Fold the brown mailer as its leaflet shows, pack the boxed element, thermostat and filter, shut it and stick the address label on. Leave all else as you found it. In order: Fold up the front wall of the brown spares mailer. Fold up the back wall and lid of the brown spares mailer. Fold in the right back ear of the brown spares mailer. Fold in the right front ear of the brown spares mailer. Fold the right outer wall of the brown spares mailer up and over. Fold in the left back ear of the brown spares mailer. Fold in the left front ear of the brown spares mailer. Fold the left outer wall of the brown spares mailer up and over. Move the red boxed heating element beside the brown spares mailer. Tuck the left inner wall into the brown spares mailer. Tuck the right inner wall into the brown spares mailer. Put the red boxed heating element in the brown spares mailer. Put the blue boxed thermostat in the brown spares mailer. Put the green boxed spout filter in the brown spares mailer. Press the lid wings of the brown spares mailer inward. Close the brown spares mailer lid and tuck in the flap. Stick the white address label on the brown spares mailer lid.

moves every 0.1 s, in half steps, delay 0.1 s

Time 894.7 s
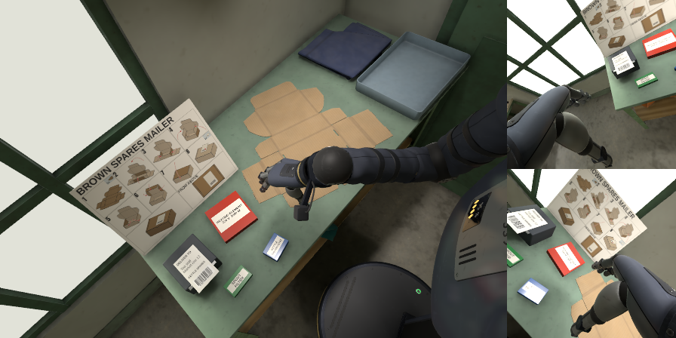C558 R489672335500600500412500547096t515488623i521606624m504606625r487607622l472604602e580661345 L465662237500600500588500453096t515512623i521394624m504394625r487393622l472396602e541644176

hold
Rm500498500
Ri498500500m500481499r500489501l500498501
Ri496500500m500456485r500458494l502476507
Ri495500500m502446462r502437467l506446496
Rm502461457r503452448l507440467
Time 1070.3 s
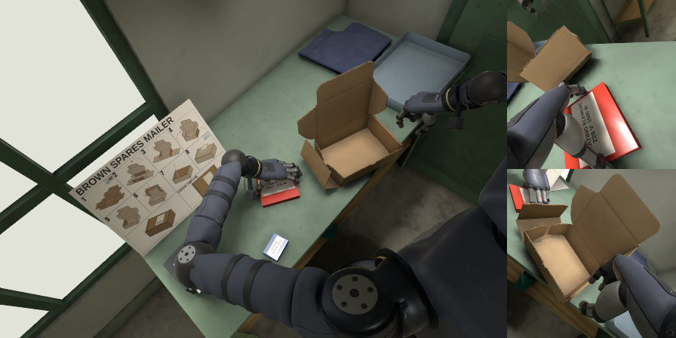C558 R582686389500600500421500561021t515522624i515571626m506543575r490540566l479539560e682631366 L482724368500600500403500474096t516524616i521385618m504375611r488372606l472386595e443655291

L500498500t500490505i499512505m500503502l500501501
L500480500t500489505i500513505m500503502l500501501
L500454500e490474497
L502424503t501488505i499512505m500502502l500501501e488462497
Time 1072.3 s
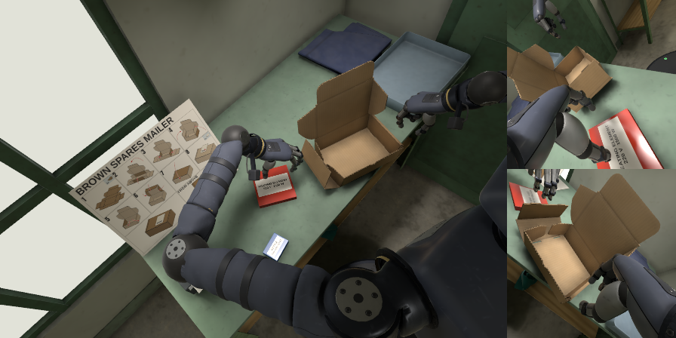C558 R582686389500600500421500561021t515522624i515571626m506543575r490540566l479539560e682631366 L488700370500600500403500475075t516502624i521424625m504400625r488390620l473407608e440645292

Lt499494500i500505500m500506500r500505501l500505501
Lt499494500i500505500m500506500r500505501l500505501
Lt500494500i500505500m500506500r500506501l500506501
Lt500494500i500505500m500506500r500506500l500506500
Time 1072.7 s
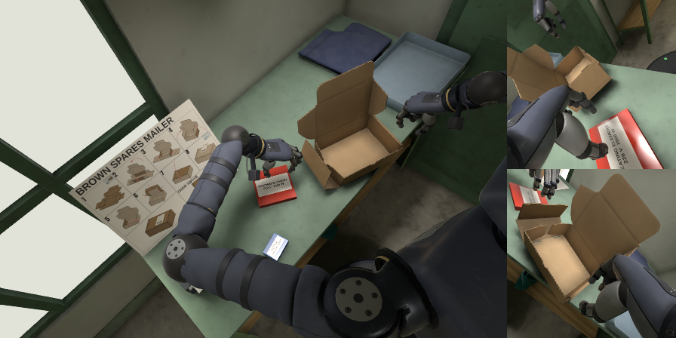C558 R582686389500600500421500561021t515522624i515571626m506543575r490540566l479539560e682631366 L488700370500600500403500475062t515496624i521430625m504407625r488396621l473413609e440645292

Lt500495500i500505500m500505500r500505500
Lt500495500i500505500m500505500r500505500l500504500
Lt500495500i500505500m500505500r500505500l500505500
Lt500495500i500505500m500505500r500505500l500505500
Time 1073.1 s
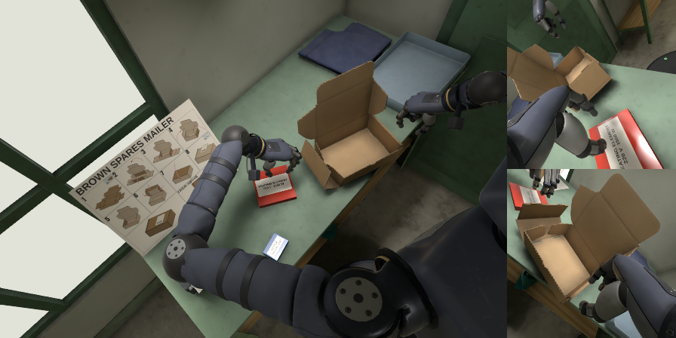C558 R582686389500600500421500561021t515522624i515571626m506543575r490540566l479539560e682631366 L488700370500600500403500475049t515489624i521436625m504414625r488403622l473419609e440645292

Lt500495500i500505500m500505500r500505500l500504500
Lt500496500i500505500m500505500r500505500l500505500
Lt500496500i500505500m500505500r500505500l500505500
Lt500496500i500505500m500504500r500505500l500505500
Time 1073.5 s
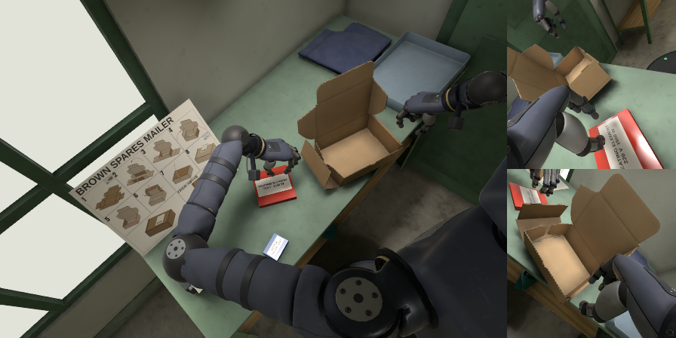C558 R582686389500600500421500561021t515522624i515571626m506543575r490540566l479539560e682631366 L488700370500600500403500475036t515483624i521444626m504421625r488411622l473427609e440645292

Lt500496500i500506500m500504500r500505500l500505500
Lt500496500m500504500r500505500l500505500
Lt500496500m500504500r500505500l500505500
L490504497500502500500t500504500i500483500m500498500r500507500l500489500
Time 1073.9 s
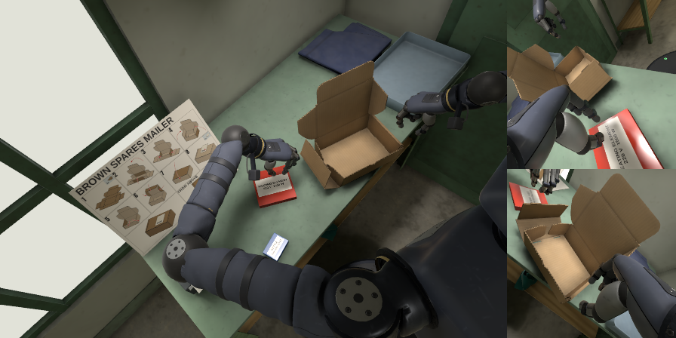C558 R582686389500600500421500561021t515522624i515571626m506543575r490540566l479539560e682631366 L488700370500600500403500475027t515479624i521449626m504425625r488416622l472432609e440645292

L468516494500504500500t500514500i500467500m500488500r500497500l499479500
L456530491500506500500t500522500i500465500m500480500r500486500l500475498
L463544491500506500500t500525500i500465499m500476500r500480500l500479494
L476542495t500525497i500471496m500475498r500476498l501481491
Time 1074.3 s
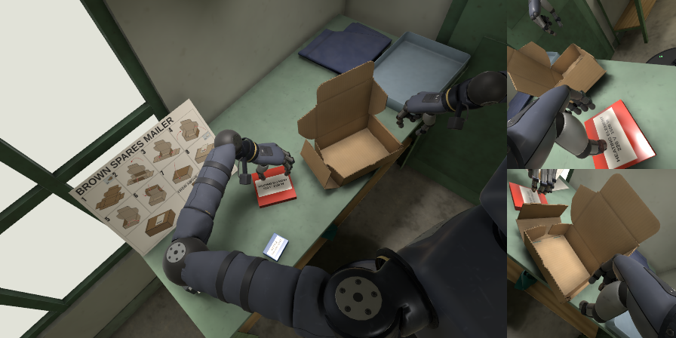C558 R582686389500600500421500561021t515522624i515571626m506543575r490540566l479539560e682631366 L481704368500600500403500478069t515496625i521414627m504410625r488409622l472408608e440646291

L490524497t500521493i500475491m500475492r500475492l501482489
Lt501522489i500478486m500480489r500478489l498477482
Lt501521484i500480485m500484488r500483488l497480482
Lt498514489i500487489m500488490r500490492l497488487
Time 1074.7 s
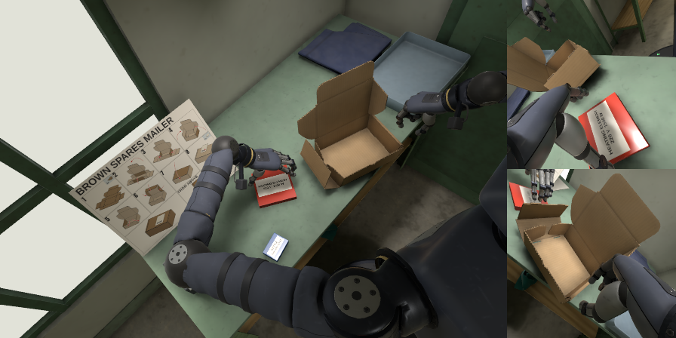C558 R582686389500600500421500561021t515522624i515571626m506543575r490540566l479539560e682631366 L479709368500600500402500479096t516526616i521381617m504380616r488379613l472384593e440649290

Lt499506494i500493493m500492494r500493493
Lt500502498i500497497r500496496
Ri500501500
Rt500493501i500509501m500501506r500499504
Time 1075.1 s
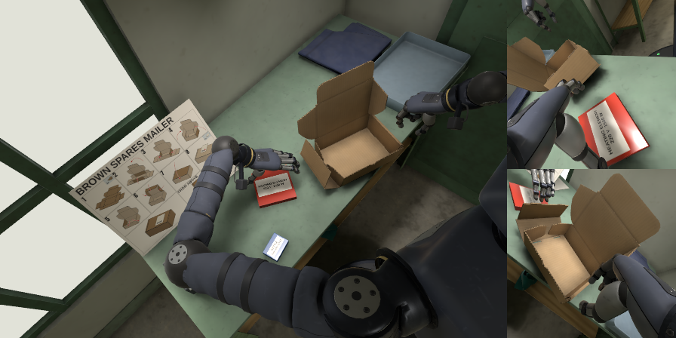C558 R582686389500600500421500561021t515522624i515572626m506543575r490540566l479539560e682631366 L479709368500600500402500478096t515536607i521371607m504370608r488370604l470377586e440649290

Rt500481502i502518502m499509530r500499522l501496510
Rt500472500i502524500m497536547r498523548l499506535
Rt500474497i504524497m498558539r497557549l495538547
Ri504516497m499550518r498559529l490564529
